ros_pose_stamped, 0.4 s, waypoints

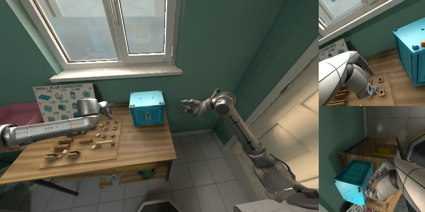R 614 -214 256, 56 83 -4, -2 -3 -100, 7, tips 16 33 134, 17 68 136, 7 47 80, -11 43 71. L 647 251 181, 11 -13 -99, -96 -28 -6, 20, tips 14 -26 134, 16 -76 136, 7 -47 80, -11 -43 71. Base. Head -7 42. Camera 138 -10 695, 73 -9 -68, -12 -99 0
right_pose: {position: {x: 0.6137, y: -0.2135, z: 0.2561}, orientation: {x: -0.688, y: 0.210, z: -0.204, w: 0.664}}
right_gripper: {position: 0.0074}
right_thumb: {thumb_x: 0.0157, thumb_y: 0.0335, thumb_z: 0.1342}
right_index: {index_x: 0.0169, index_y: 0.0675, index_z: 0.1357}
right_middle: {middle_x: 0.0069, middle_y: 0.0467, middle_z: 0.0797}
right_ring: {ring_x: -0.0107, ring_y: 0.0434, ring_z: 0.0713}
left_pose: {position: {x: 0.6467, y: 0.2506, z: 0.1806}, orientation: {x: 0.796, y: -0.599, z: 0.083, w: 0.022}}
left_gripper: {position: 0.0196}
left_thumb: {thumb_x: 0.0145, thumb_y: -0.0256, thumb_z: 0.1340}
left_index: {index_x: 0.0164, index_y: -0.0761, index_z: 0.1359}
left_middle: {middle_x: 0.0071, middle_y: -0.0468, middle_z: 0.0799}
left_ring: {ring_x: -0.0112, ring_y: -0.0432, ring_z: 0.0709}
base: {forward: 0.0000, left: 0.0000, turn_left: 0.000}
head: {pan: -0.118, tilt: 0.738}

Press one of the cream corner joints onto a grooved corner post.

right_pose: {position: {x: 0.6138, y: -0.2134, z: 0.2557}, orientation: {x: -0.688, y: 0.211, z: -0.204, w: 0.664}}
right_gripper: {position: 0.0077}
right_thumb: {thumb_x: 0.0156, thumb_y: 0.0335, thumb_z: 0.1342}
right_index: {index_x: 0.0167, index_y: 0.0682, index_z: 0.1356}
right_middle: {middle_x: 0.0069, middle_y: 0.0468, middle_z: 0.0798}
right_ring: {ring_x: -0.0107, ring_y: 0.0433, ring_z: 0.0714}
left_pose: {position: {x: 0.6151, y: 0.3727, z: 0.0784}, orientation: {x: 0.906, y: -0.400, z: 0.134, w: 0.037}}
left_gripper: {position: 0.0195}
left_thumb: {thumb_x: 0.0144, thumb_y: -0.0259, thumb_z: 0.1340}
left_index: {index_x: 0.0161, index_y: -0.0760, index_z: 0.1359}
left_middle: {middle_x: 0.0070, middle_y: -0.0468, middle_z: 0.0796}
left_ring: {ring_x: -0.0112, ring_y: -0.0432, ring_z: 0.0707}
base: {forward: 0.0000, left: 0.0001, turn_left: 0.000}
